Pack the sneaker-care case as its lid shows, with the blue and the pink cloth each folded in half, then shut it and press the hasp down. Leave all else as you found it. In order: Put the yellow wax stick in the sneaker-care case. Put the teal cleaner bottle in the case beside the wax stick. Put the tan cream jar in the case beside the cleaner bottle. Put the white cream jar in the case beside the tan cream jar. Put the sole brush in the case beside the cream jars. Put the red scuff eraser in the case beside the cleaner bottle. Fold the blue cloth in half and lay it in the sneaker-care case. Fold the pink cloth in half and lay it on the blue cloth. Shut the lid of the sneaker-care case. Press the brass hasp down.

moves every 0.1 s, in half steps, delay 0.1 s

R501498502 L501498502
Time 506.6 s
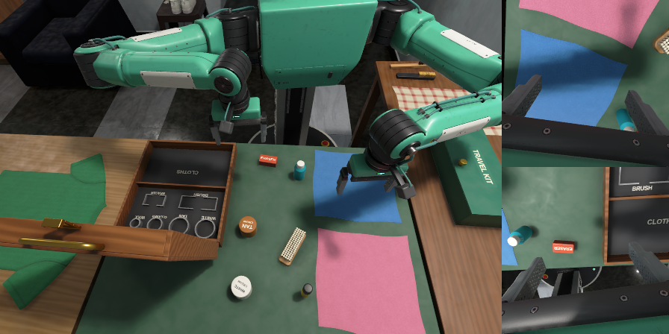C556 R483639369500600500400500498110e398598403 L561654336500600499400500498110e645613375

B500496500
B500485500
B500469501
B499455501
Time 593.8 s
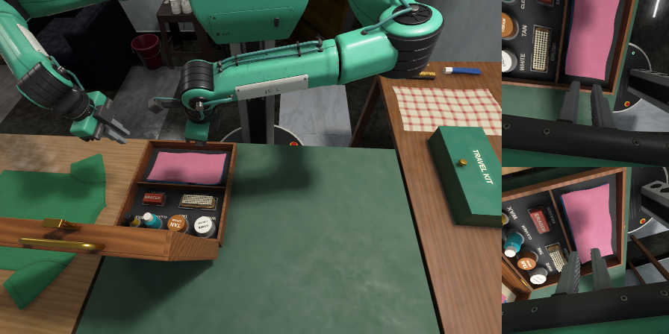C556 R404633372528595514510483598016e333572437 L458633366477595519511483598015e562569365

R503452503e501452496 L501452502e498456500
R503452503e500452498 L503452503e498454500
R501450502e500454498 L503452503e498454500
R501452502e500454498 L501454502e496456499
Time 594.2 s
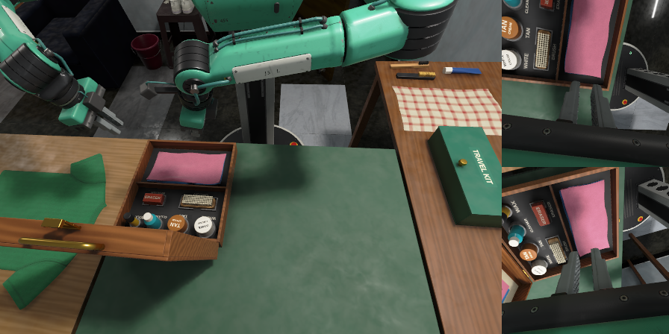C556 R404623372528595514510483598016e333562437 L458623366477595519511483598015e562560365

R501462502e501456496 L501462502e496460499
R501472502e501464496 L501470502e496470499
R502480500e501478496 L503480503e496484499
R504488501 L503490503e500492500
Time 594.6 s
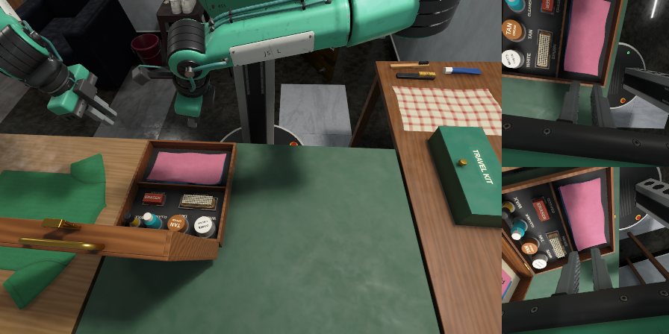C556 R404615372528595514510483598016e333553437 L458615366477595519511483598015e562551365

hold
hold
L501496502
hold
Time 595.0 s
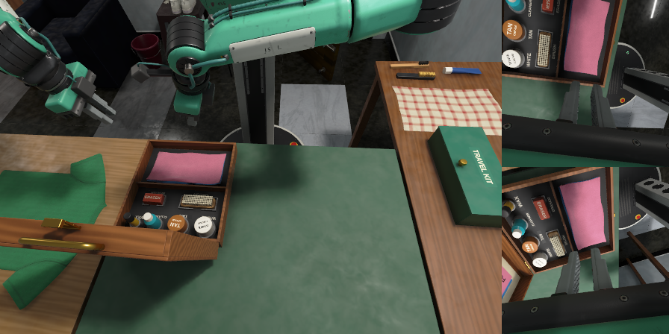C556 R404614371528595514510483598016e333552437 L458614366477595519511483598015e562550365

hold
R504490493 L501506515499492504500
R508482475498500501504 L499520531498482510497
R516470452497500505500 L499540553494468517500
R520460433496500507508 L497554571492454523497
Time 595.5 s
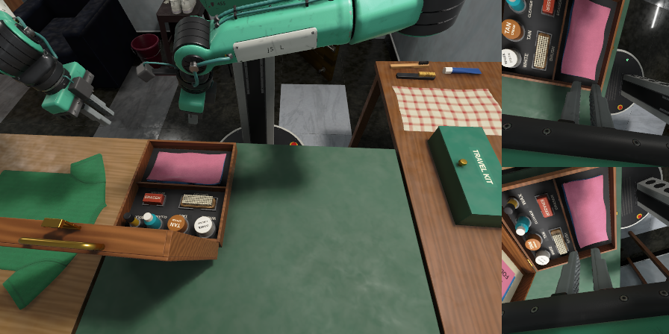C556 R405612368528595513511484598020e334553435 L457617369471595515503485599012e564551365

R524452419496500509500 L496562583492448527500
R523448411496500509503 L494564591491446529500
R524446409496500509500 L496564592491446531500e517622525
R524444407494500509503 L496564592491444531500e512664542
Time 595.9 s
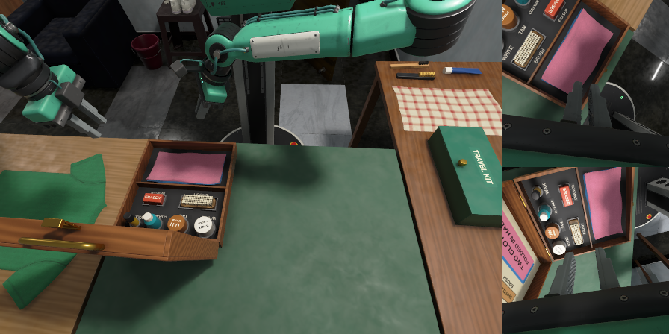C556 R409604353523597511511486598027e339554420 L456628384454589498474488596009e570560366

R526444408494500509500 L497562588490442533500e505684565
R526444408493500511503 L498560586490442533497e496684585
R524446407495498511500 L498560586491444531500e489678604
R521450406495498511500 L500560584491444531495e484664619
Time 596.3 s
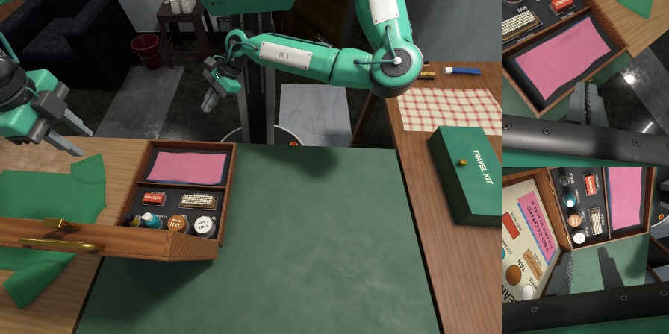C556 R414592331516598507512491599033e349551402 L455644405441574469438483577003e571596379

R517456403494500509500 L497562582489444530500e476646632
R513462404494500509500 L492562574489444530500e468622634
R504470404493500511500 L481556555490458522500
R499478403493500511503 L466550531495478511500
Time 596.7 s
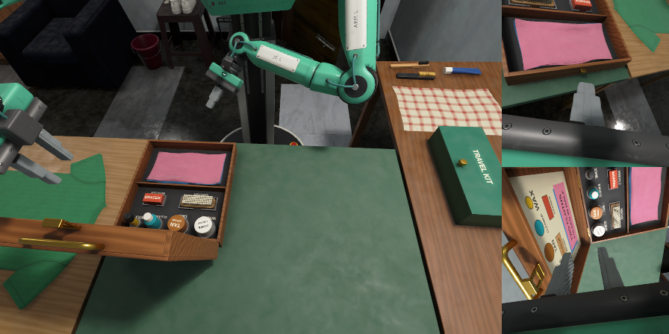C556 R417583310509599505512494599033e363547387 L454657421445559442418471549000e566627405

R494488406493500511500 L455544508
R491494409493498511500 L448542496e454508510
R491496428494498509500 L450536492e458502502
R492494449496500507500 L458528494e465500502
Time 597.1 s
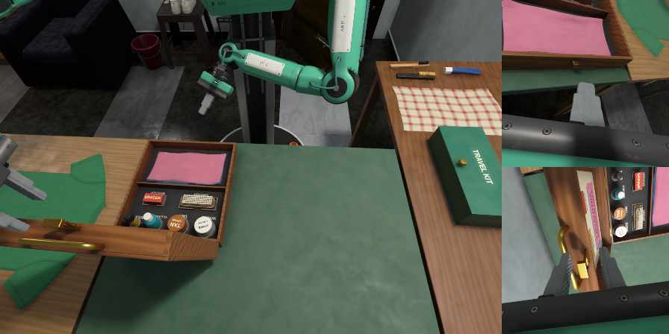C556 R415581291503600501511498599036e378543376 L444667422446557438416470545000e557634415

R494496474497500505500 L474518498
R500496492
L500500502
hold
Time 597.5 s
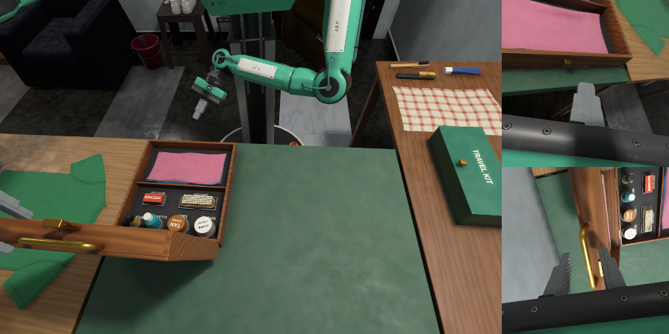C556 R414580285500600500511500599036e385541372 L439670421446557438416470545000e552634416

R501500502500500500497
R502508500500500500497
R504518501
R504532501
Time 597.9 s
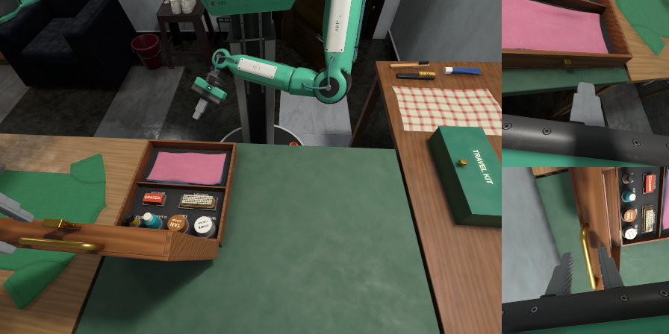C556 R414582285500600500511500599033e385541372 L439670421446557438416470545000e552634416

R504544501500500500497
R504542501
R504532501
R503516503
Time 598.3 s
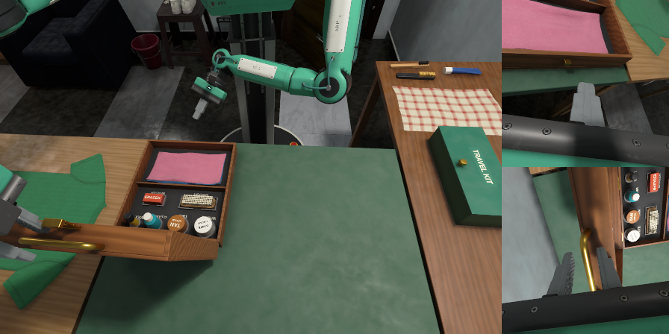C556 R414590284500600500511500599030e385545372 L439670421446557438416470545000e552634416

hold
hold
R503498503498500500477
hold
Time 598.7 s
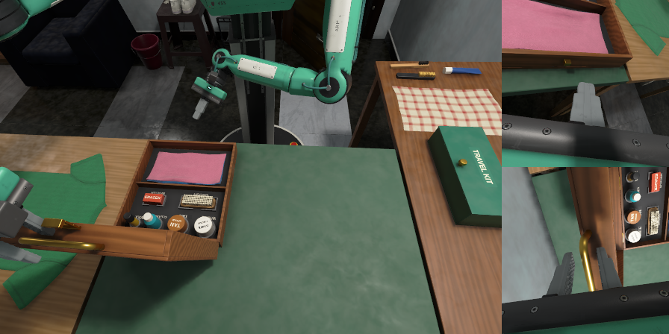C556 R415592285500600500511500599030e384546372 L439670421446557438416470545000e552634416

hold
hold
hold
hold
hold
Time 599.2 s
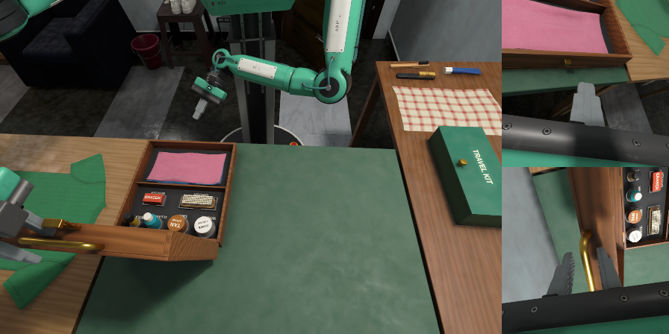C556 R415592284501600499511501599028e384546372 L439670421446557438416470545000e552634416

R501496502
hold
hold
R500488516502500500500
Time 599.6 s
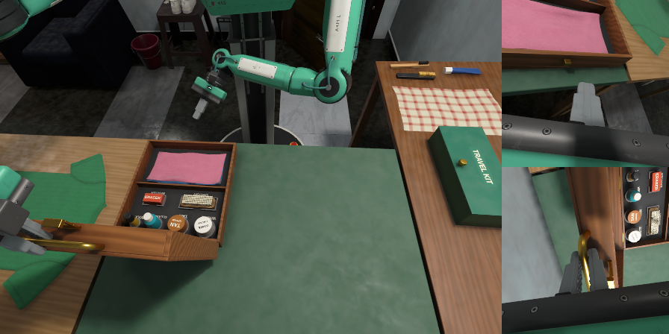C556 R415592285500600500511500599010e384547372 L439670421446557438416470545000e552634416

R500480535
R502474558504500501500
R507470582508502500500
R509470601511502498500e446492536
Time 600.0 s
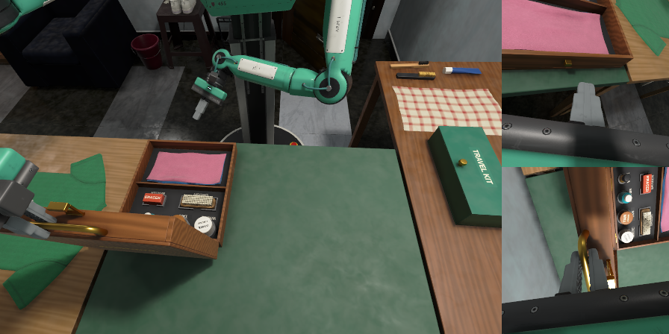C556 R415590292500600502511498599010e379546375 L439670420446557438416470545000e552634416

R512474614511502498500e443494540
R512482622513502499500e442502546
R513490626513502497500e446508545
R514500629513502497500e449506549
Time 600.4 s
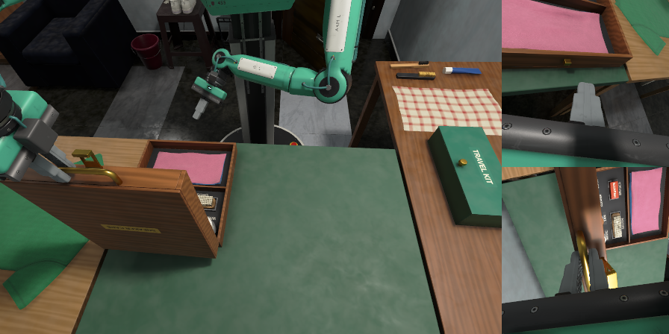C556 R418586315501600508511492599010e366545384 L439670421446557438416470545000e552634416

R513508626513502499500
R513516625515502499500
R513524625515502499500
R515534625515502497500
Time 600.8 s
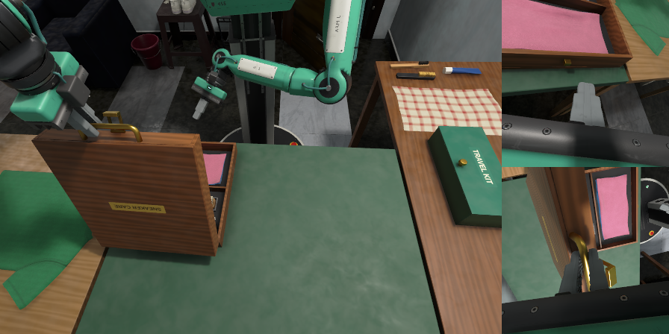C556 R420589341502599516510484598010e356547394 L439670421446557438416470545000e552635416

R516542623513502497500
R515550619513502499500
R514556614513502499500e474516541
R513562608
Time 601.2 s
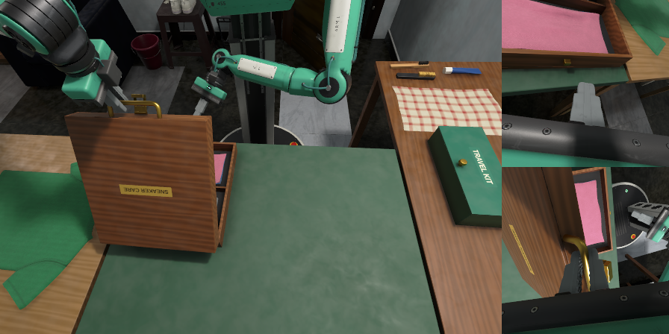C556 R423598365502597524510476596010e348552404 L439670421446557438416470545000e552635416

R514568602
R513578600
R513582592
R512586585
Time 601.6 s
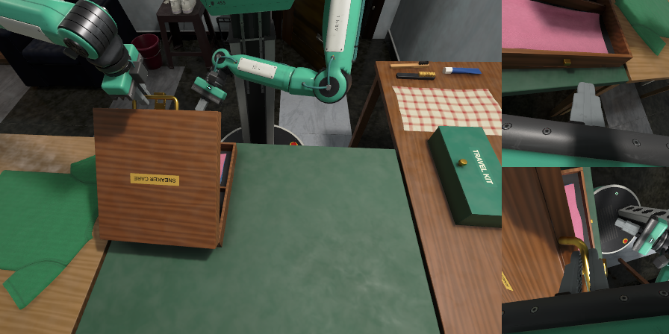C556 R425614385503597526510474596010e343556412 L439670421446557438416470545000e552634416

R512590579
R511596573e495532519
R511600566e499532512
R511602558498502500500
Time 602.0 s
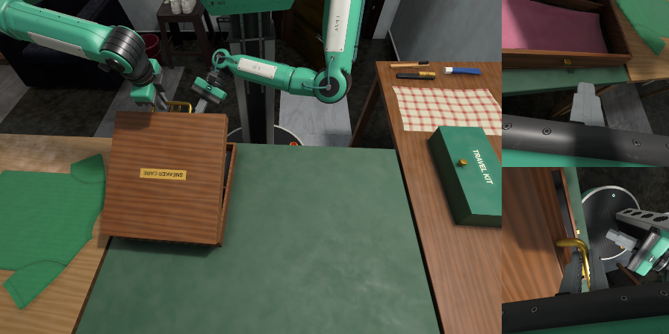C556 R427634400502597526510474596010e342563417 L439670421446557438416470545000e552634416

R510604552492502500500
R511600542490502500500
R508592535492502500500
R506582526492502500500
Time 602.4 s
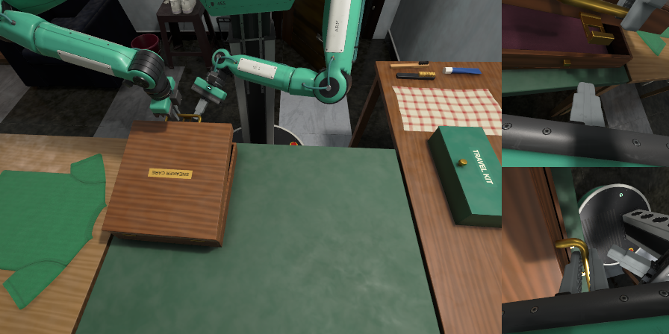C556 R428656409502598520510480597010e343572419 L439670421446557438416470545000e552634415

R505570522494502501500
R506554516496502501500e512524495
R505540514498502500500
R503528511498502500500
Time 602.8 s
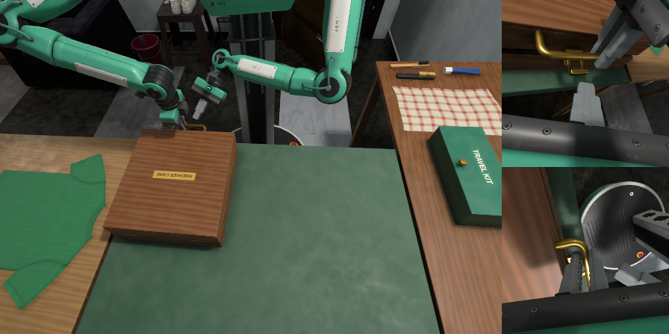C556 R428669411501599514511485598010e345579420 L439670421446557438416470545000e552634416

R504518509
hold
hold
hold
R502508509 L492512484
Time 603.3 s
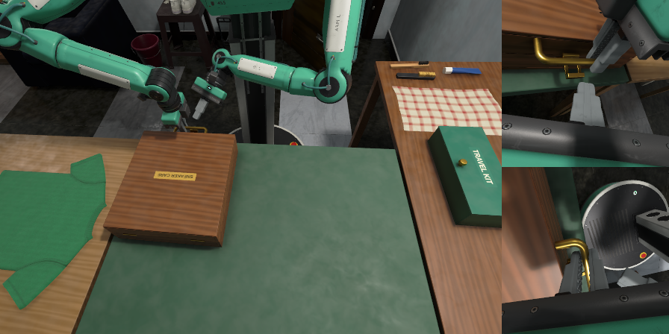C556 R429673412502599512511487599010e346581419 L439670421446557438416470545000e552634416

L483524469
L479526466
R502508509502500500500 L483520475e486494490
L491522486e491496494
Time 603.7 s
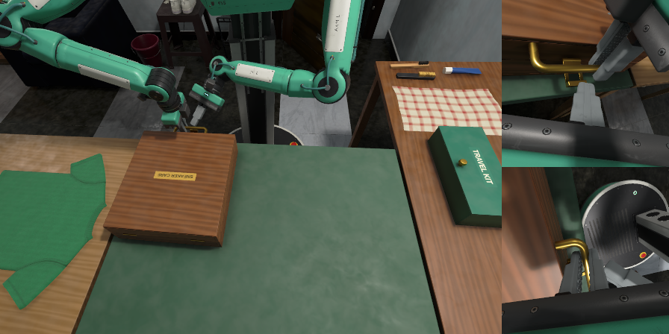C556 R429673412502599513511487599010e345581420 L436674416446557438416470545000e550634415

L497528489498500501500e494500499
L496532483e496500501
L495530476e497498497
L497524477
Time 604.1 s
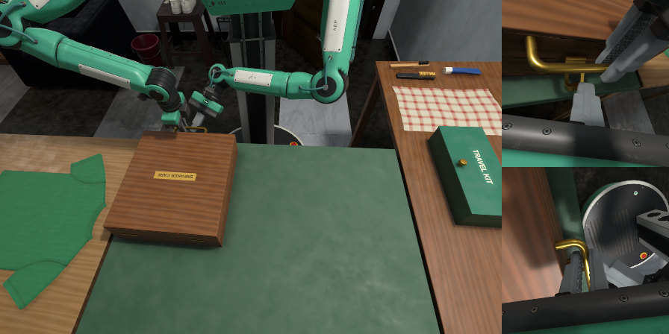C556 R429673412502599512511488599010e346581420 L435680413446557438416470545000e549634415

L499516479
L499510479
L500506482
L500502484
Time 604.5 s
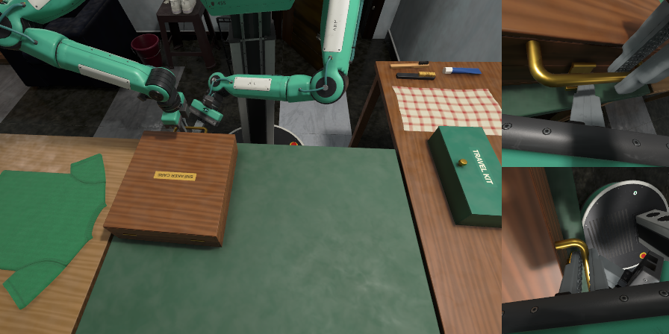C556 R429673412502599512511487599010e346581420 L434684408446557438416470545000e549633414

L499502485
L500502484
hold
hold
